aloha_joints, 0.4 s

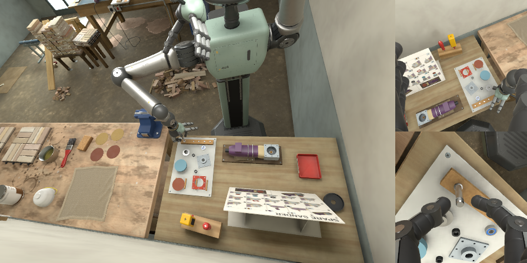R joints 111 81 -128 130 -74 -5 12, 332 -371 68, -5 5 -100, -57 82 7, 24, tips 0 -22 145, 23 102 129, 0 20 147, -23 103 129. L joints 163 -1 -82 80 -77 25 -120, 389 -188 707, 69 -38 -61, -58 -80 -15, 126, tips 0 76 145, 23 -74 147, 0 -74 147, -23 -74 147. Torso joints 793. Base. Camera 901 -93 1087, -50 -15 -85, 5 98 -21
[2.848, -0.010, -1.431, 1.395, -1.351, 0.431, -2.092, 1.00, 0.000, 0.076, 0.145, 0.023, -0.074, 0.147, 0.000, -0.074, 0.147, -0.023, -0.074, 0.147, 1.934, 1.413, -2.240, 2.275, -1.287, -0.088, 0.213, 0.19, 0.000, -0.022, 0.145, 0.023, 0.102, 0.129, 0.000, 0.020, 0.147, -0.023, 0.103, 0.129, 0.793, 0.000, 0.000, 0.000]

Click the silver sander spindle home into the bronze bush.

[2.847, -0.009, -1.430, 1.396, -1.350, 0.430, -2.091, 1.00, 0.000, 0.076, 0.145, 0.023, -0.074, 0.147, 0.000, -0.074, 0.147, -0.023, -0.074, 0.147, 1.913, 1.409, -2.247, 2.259, -1.262, -0.095, 0.198, 0.19, 0.000, -0.022, 0.145, 0.023, 0.102, 0.129, 0.000, 0.020, 0.146, -0.023, 0.103, 0.129, 0.793, 0.000, 0.000, 0.000]
